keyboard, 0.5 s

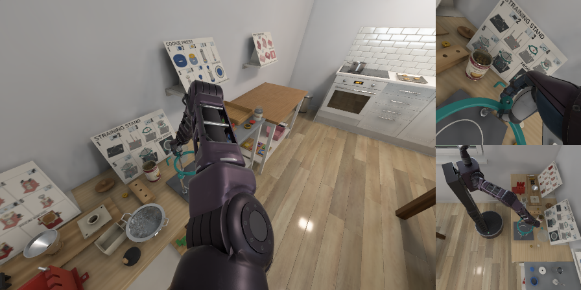R -215 537 559, 0 100 -5, -80 3 59, 24, tips 11 15 104, 21 47 106, 4 56 105, -9 36 47, -18 35 43. Base. Head -77 40. Camera 1508, 0 65 76, 100 0 0

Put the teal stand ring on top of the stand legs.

> f1 s1 x15 thumb 0 -8 3 index 1 4 2 middle 1 5 3
